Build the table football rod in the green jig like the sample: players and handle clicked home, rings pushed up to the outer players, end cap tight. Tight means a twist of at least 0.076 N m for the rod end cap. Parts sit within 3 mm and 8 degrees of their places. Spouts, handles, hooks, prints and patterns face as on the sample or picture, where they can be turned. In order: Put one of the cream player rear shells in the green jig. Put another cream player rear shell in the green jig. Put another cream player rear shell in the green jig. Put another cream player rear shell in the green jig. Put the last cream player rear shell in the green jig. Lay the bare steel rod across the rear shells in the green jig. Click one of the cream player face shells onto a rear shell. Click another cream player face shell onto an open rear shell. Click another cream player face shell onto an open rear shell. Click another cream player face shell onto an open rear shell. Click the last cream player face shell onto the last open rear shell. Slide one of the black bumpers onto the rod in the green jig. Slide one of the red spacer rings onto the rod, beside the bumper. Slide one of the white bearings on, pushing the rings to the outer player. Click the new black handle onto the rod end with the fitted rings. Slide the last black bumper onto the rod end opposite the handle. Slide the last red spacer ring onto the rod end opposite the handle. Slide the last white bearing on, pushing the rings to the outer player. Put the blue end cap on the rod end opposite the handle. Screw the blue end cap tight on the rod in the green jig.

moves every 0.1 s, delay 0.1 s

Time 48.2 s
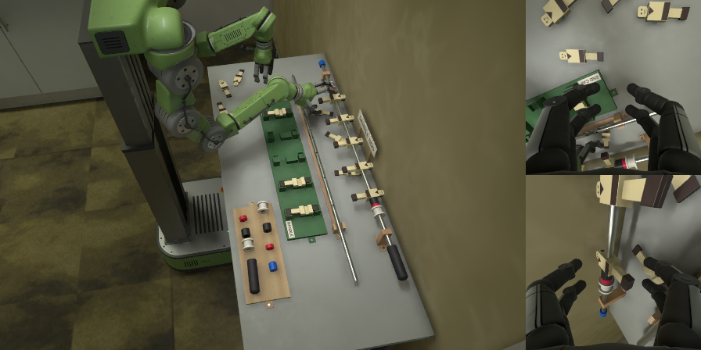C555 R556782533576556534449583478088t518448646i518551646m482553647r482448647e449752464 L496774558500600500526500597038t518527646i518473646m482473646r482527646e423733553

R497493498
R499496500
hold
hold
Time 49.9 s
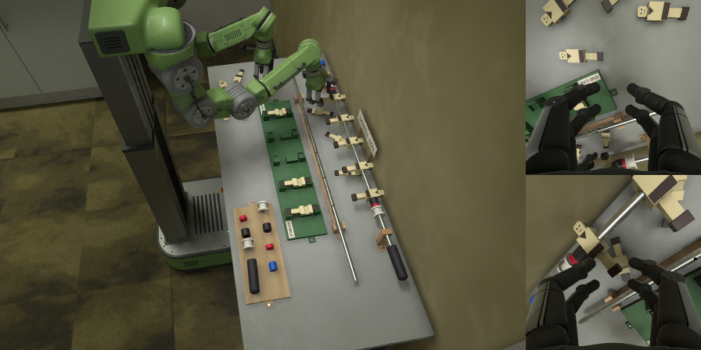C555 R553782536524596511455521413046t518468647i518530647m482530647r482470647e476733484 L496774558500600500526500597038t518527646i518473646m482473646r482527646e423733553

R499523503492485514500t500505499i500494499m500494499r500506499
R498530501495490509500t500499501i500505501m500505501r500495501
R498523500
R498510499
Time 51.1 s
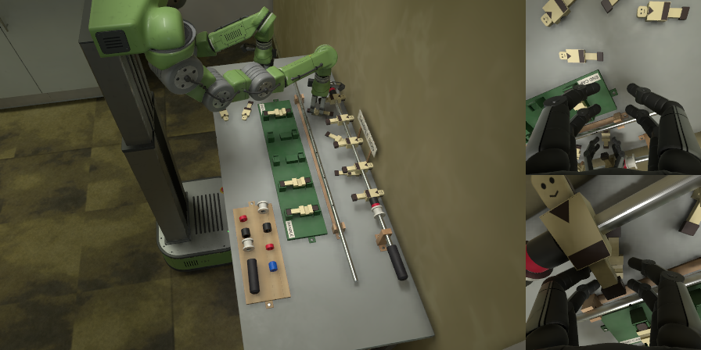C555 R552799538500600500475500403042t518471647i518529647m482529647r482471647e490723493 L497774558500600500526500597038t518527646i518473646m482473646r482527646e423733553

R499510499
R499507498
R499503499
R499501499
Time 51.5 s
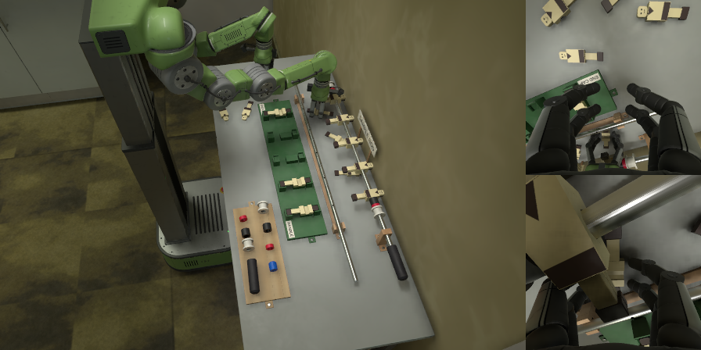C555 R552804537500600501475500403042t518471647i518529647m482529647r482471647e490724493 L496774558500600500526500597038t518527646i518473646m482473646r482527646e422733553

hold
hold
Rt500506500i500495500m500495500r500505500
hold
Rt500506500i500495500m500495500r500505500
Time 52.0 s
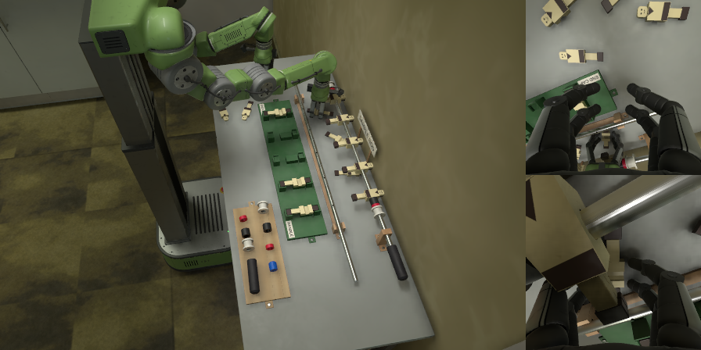C555 R552804537500600500475500403038t518474647i518528647m482528647r482473647e491723493 L496774558500600500526500597038t518527646i518473646m482473646r482527646e423733553

Rt500504500i500495500m500495500r500505500
Rt500504499i500496499m500496499r500504499
Rt500511496i500485495m500485495r500515495
Rt500515494i500480493m500481493r500519493
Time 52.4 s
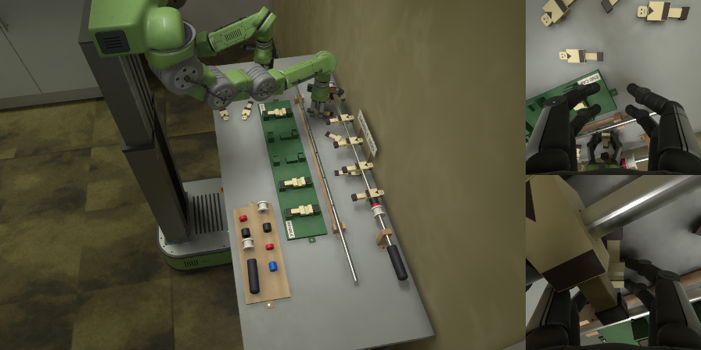C555 R552804537500600501475501403029t518479647i518523646m482523646r482478646e491724493 L496774558500600500526500597038t518527646i518473646m482473646r482527646e423733553

Rt500513495i500482494m500483494r500517494
Ri500482494r500517494
Rt500513495m500483494
Ri500481494
R499497499
R499494499
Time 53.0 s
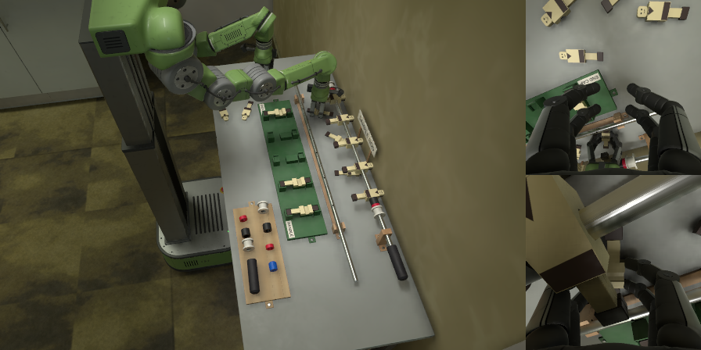C555 R552804537500600501475501403026t518480646i518522646m482521645r482480646e490724493 L496774558500600500526500597038t518527646i518473646m482473646r482527646e422733553

R498490500500502501500
R497488501500505503500
R497486502500507505500
R497486502500507506500
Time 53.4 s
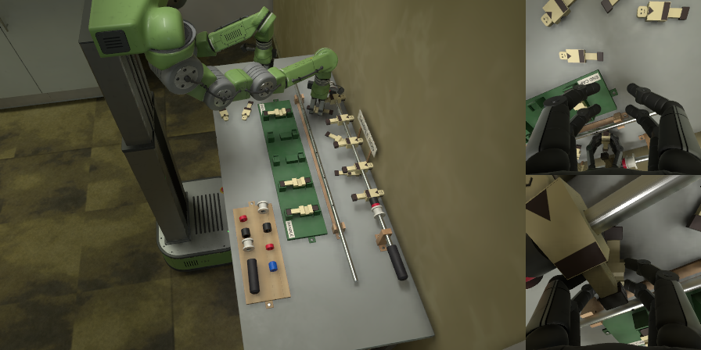C555 R551800538497600501470500404026t518480646i518522646m482521645r482480646e491723493 L496774558500600500526500597038t518527646i518473646m482473646r482527646e422733553

R495486503500507506500
R492487502500506505500
R488489501500505504500
R484493500500502503500
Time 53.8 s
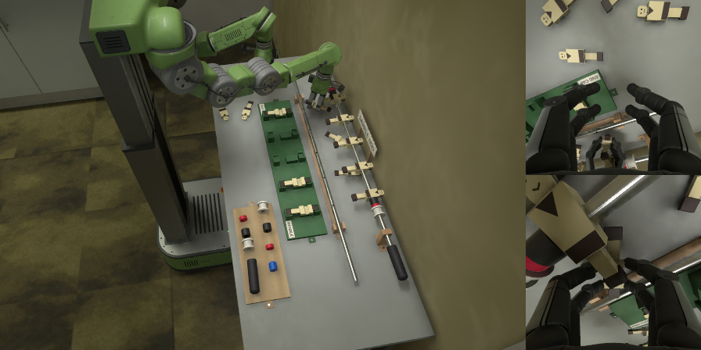C555 R549795539489599501462497408026t518480646i518522646m482521645r482480646e493719495 L497774558500600500526500597038t518527646i518473646m482473646r482527646e422733553

R481495500500500502500
R481496500499499502500
R481496500499499502500
R481497500500498502500
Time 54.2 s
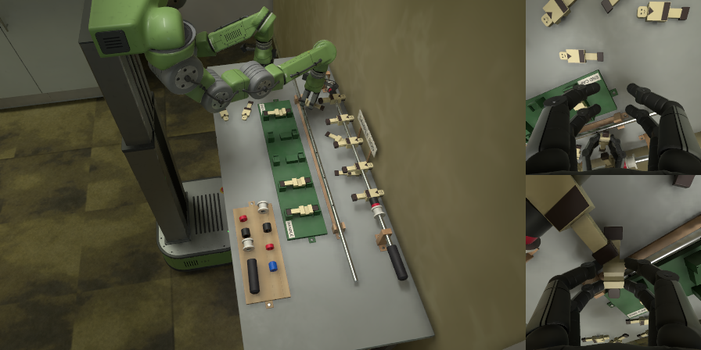C555 R541793540486599501461495408026t518480646i518522646m482521645r482480646e489721493 L496774558500600500526500597038t518527646i518473646m482473646r482527646e422733553

R482496499t500512496i500482494m500484495r500516495
R484492499499499502500
R488489496499503501500
R492488490498511500500
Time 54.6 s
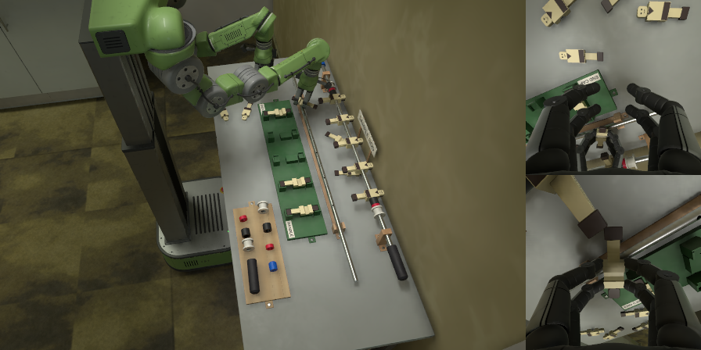C555 R534790540484599500463494407026t518480646i518522646m482521646r482480646e484724492 L496774558500600500526500597038t518527646i518473646m482473646r482527646e423733553

R494491481497520499500i500483494m500485495r500515495
R495495474496527499500t500511496i500484494r500514495
R494499470495531499500i500484495
R494501469495533498500m500486496
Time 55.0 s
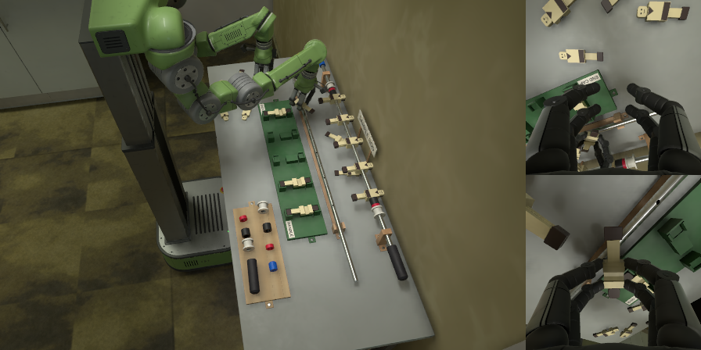C555 R532788532486599500436491424026t518480646i518522646m482521646r482479646e479727487 L496774558500600500526500597038t518527646i518473646m482473646r482527646e423733553

R493502469496534498500
R493502469496534498500
R493501470496534499500
R494502469496534499500
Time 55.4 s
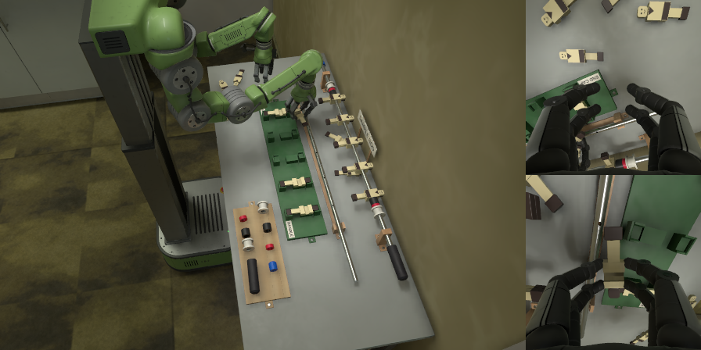C555 R530788519490599501407491465026t518480646i518522646m482522646r482480646e472734478 L496774558500600500526500597038t518527646i518473646m482473646r482527646e423733553

R494502469496534498500t500510497i500485495r500513496
R494502469496533498500
R494502470497533499500
R493502470497534499500m500487496r500512496
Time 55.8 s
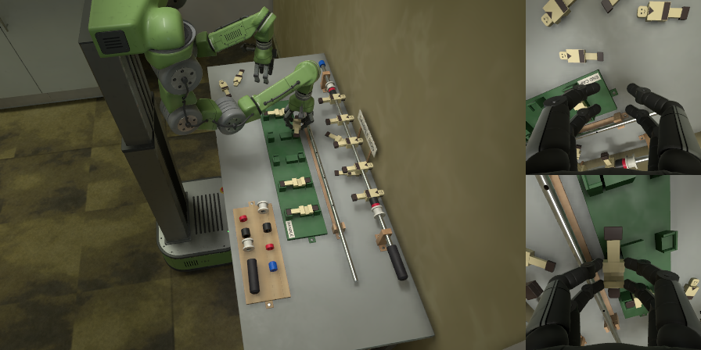C555 R528789506493600500401493514026t518480646i518522646m482521646r482479646e466739471 L496774558500600500526500597038t518527646i518473646m482473646r482527646e423733553

R493502469497534498500t500509497i500486495m500488496
R494502469498534498500i500487496r500511497
R494501470498534498500m500489497
R493501470498534498500i500488496
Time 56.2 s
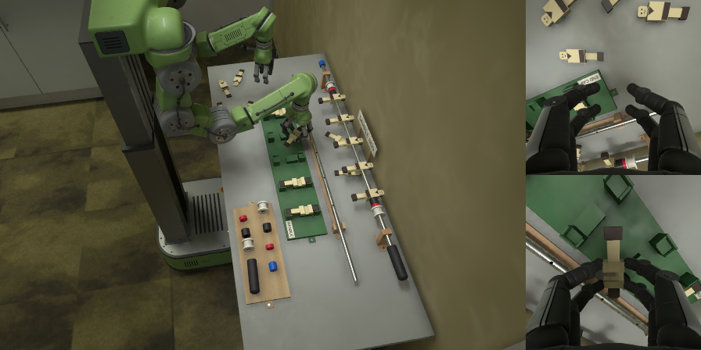C555 R526790493495600501421496561026t518480646i518522646m482521646r482479646e459743464 L496774558500600500526500597038t518527646i518473646m482473646r482527646e423733553

R493502470499533498500t500508497
R494502470499533499500r500510497
R494502471499532499500m500490497
R495501475499528498500
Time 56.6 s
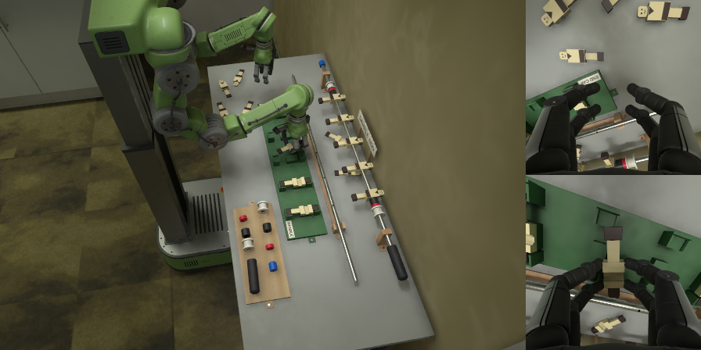C555 R523791480498600501459498591026t518480646i518522646m482522646r482479646e453746460 L496774558500600500526500597038t518527646i518473646m482473646r482527646e423733553

R495501482499521499500t500509497i500487496m500488496r500512496
R497500490499511500500t500510497i500486496
R498500496500504500500
hold
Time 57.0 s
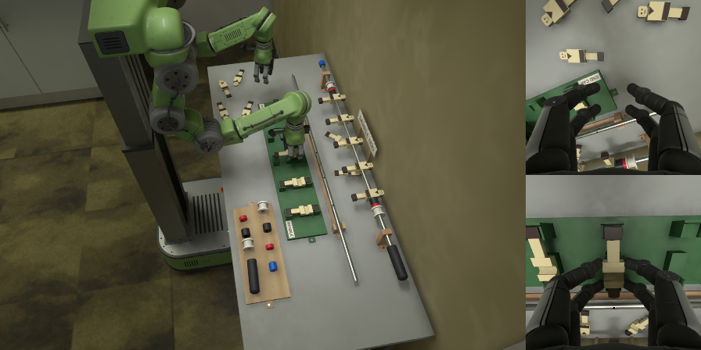C555 R522791473500600500484500599026t518480646i518522646m482521646r482479646e449748458 L496774558500600500526500597038t518527646i518473646m482473646r482527646e423733553

Rt500509497
Ri500487496m500489497r500511497
Rt500508498i500488496r500510497
Rm500490497
hold
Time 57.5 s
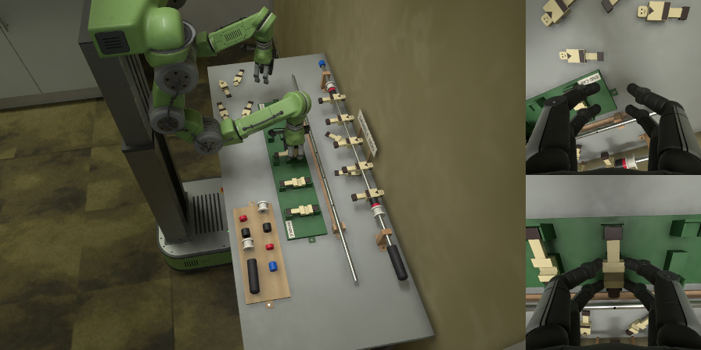C555 R522791473500600501484499599026t518480647i518522646m482522646r482479646e449748458 L496774558500600500526500597038t518527646i518473646m482473646r482527646e423733553

R499502500t500507498i500490497m500491498r500509498
R499506500499500499500t500506498i500491497m500493498r500507498
R499509500i500492498m500494498r500506498
R499509500t500505498i500493498m500495498
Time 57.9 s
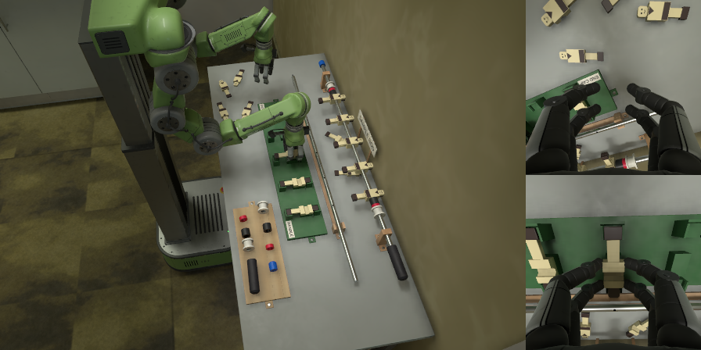C555 R522793473500600500484500599027t518479647i518522646m482522646r482479646e449749458 L496774558500600500526500597038t518527646i518473646m482473646r482527646e423733553

R499508500i500494498r500505498
R499506500500499500500i500493498
R499504500t500508498i500490497m500491498r500509498
Rt500511496i500485495m500486496r500513496
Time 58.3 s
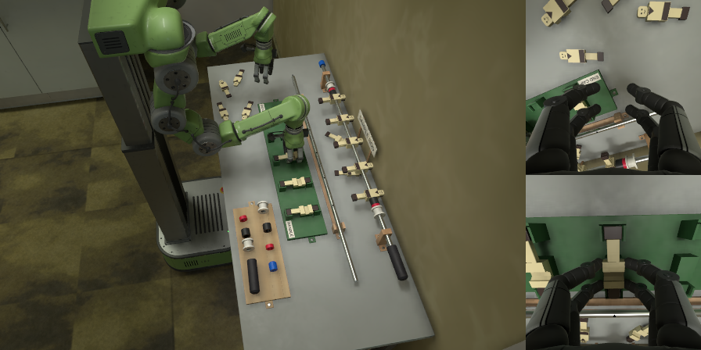C555 R522796473501600500483500599027t518479646i518522646m482522646r482479646e448750458 L496774558500600500526500597038t518527646i518473646m482473646r482527646e423733553

Rt500512496i500483494m500484495r500516495
Rt500511496m500485495r500514495
Rt500510497i500485495m500487496r500513496
Rt500505498i500493498m500493498r500507498
R499499500t500501500i500500501m500499500r500501500
Rt500499500i500501500m500501500r500499500
R499499500t500498500i500501500m500502500r500498500
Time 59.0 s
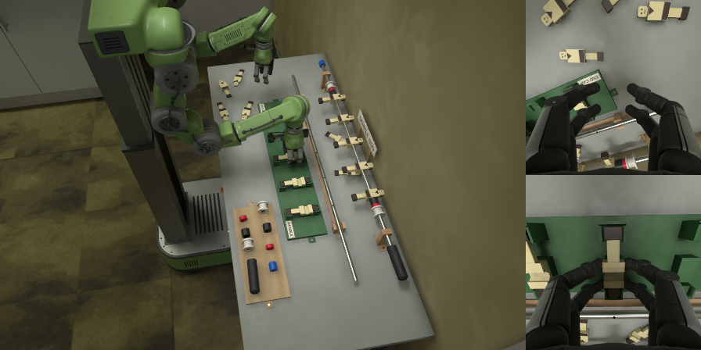C555 R522796473500600500483500599029t518478647i518523646m482523646r482478646e448750458 L496774558500600500526500597038t518527646i518473646m482473646r482527646e423733553

Rt500498500i500502500m500502500r500498500
Rt500498500i500503500m500503500r500498500
Rt500497500i500503500r500497500
Rt500497500i500502500
Rt500497500r500498500 Lt500502500i500498500m500498500r500501500
R500491498500501500500m500501500 L507500493502499497500t500507500i500493500m500493500r500507500
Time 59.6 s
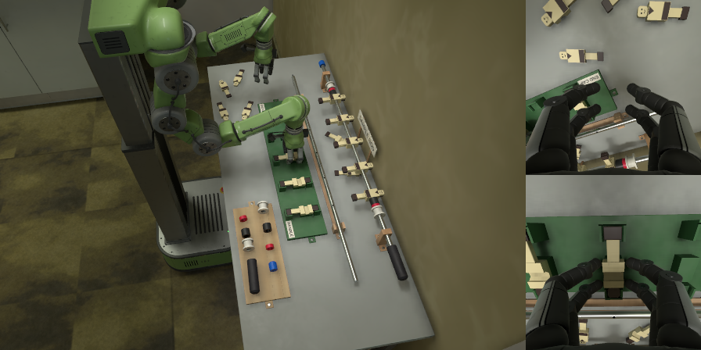C555 R522796473500600500483500599036t518475647i518526646m482526646r482475646e448750458 L496774558500600500526500597038t518527646i518473646m482473646r482527646e423733553

R501479495500502500500r500499500 L518501483505499493500t500513500i500488500m500487500r500512500
R508474482500508500500i500501500 L531502471509498488500t500516500i500484500m500484500r500516500
R517477465500516500500 L541503463512497485500t500517500i500482500m500482500r500518500
R522480454500521500500 L547503458512497483500t500513500i500485500m500486500r500515500
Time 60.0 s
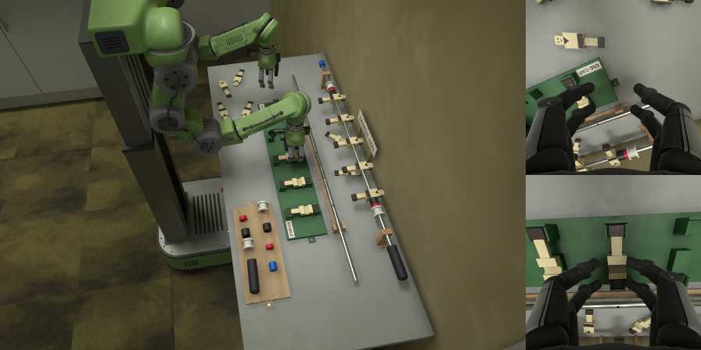C555 R523790470501600500488500599038t518473647i518527646m482527646r482473646e450748457 L504774552509599508524491597060t518539647i518463647m482462646r482537647e426737552

R524482450500523500500 L548504456512497482500m500491500r500509500
R524483449500524500500e527486489 L548504456512497481500
R524483449500524500500e528482487 L547504456512497481500
R523483451500523500500e527481485 L547503457512497480500
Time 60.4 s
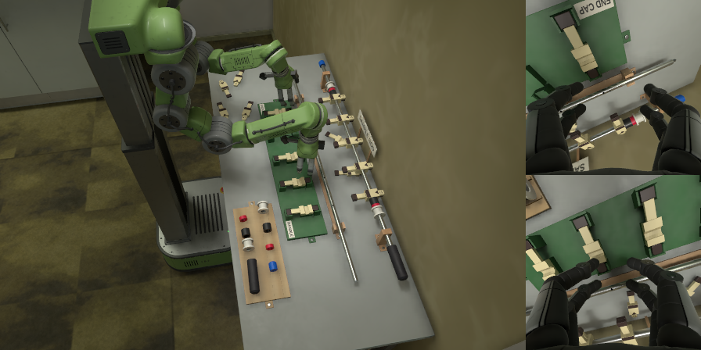C555 R534782450500600500521499598039t518473647i518527646m482527646r482473646e460743454 L525776534531591527514468594087t518551647i518449647m482449647r482551647e438742546

R522483452499522500500 L547504458512498480500
R519485458499520500500 L548505458511498481500
R515488467499516500500 L548506458511498481500
R509493481499509500500e511490492 L542511463510499482500
